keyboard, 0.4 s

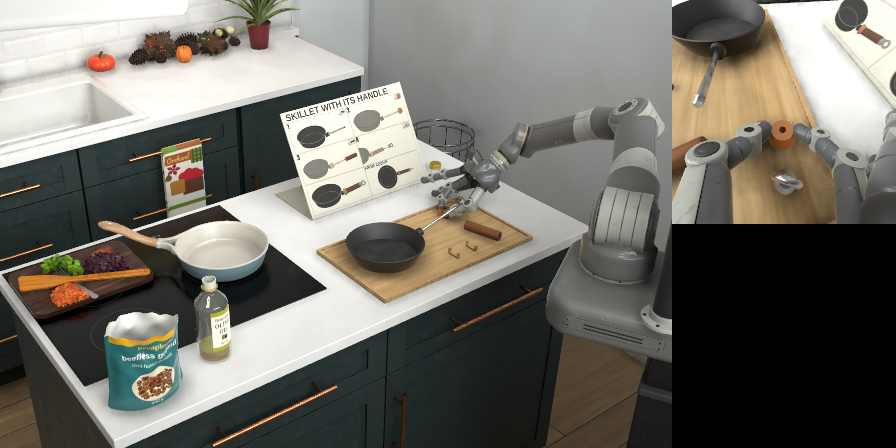R 305 1158 2134, -75 60 -27, -34 0 94, 24, tips 0 -27 175, 30 121 161, 0 21 177, -30 121 161. Base. Camera 2099, 0 49 87, 100 0 0

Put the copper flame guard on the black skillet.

> d17 r40 w4 k4 e4 l2 x16 thumb 0 2 -1 index 0 -9 6 middle 0 -2 -1 ring 0 -9 6
